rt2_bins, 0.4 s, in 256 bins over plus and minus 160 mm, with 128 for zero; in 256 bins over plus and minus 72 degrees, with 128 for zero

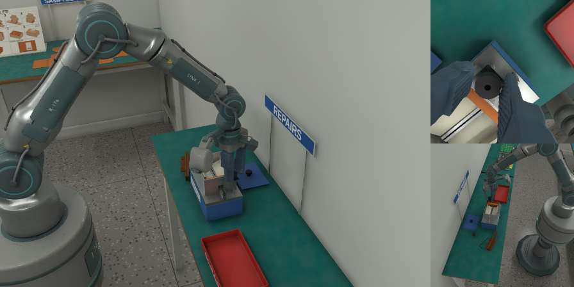R 585 89 154, 0 0 -100, -75 -66 0, 31. Base. Camera 438 -901 898, 9 84 -53, 99 -13 -3

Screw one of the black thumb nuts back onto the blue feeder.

0 135 125 128 128 128 201 167 128 128 128
